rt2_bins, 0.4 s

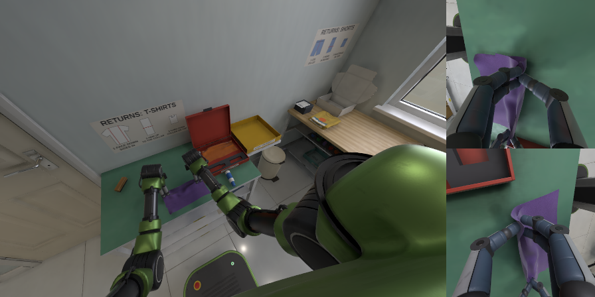R 577 -95 821, -23 0 -97, -97 5 23, 0, tips 0 -8 143, 12 8 145, -12 8 145. L 574 97 821, -23 0 -97, 97 8 -23, 0, tips 0 6 143, 12 -7 145, -12 -7 145. Base. Camera 105 -34 1615, 59 -29 -75, -43 -90 0

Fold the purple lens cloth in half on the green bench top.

0 161 129 118 128 140 128 255 128 128 128 128 128 128 128 128 128 161 128 119 127 141 128 255 128 128 128 128 128 128 128 128 128 128 128 128
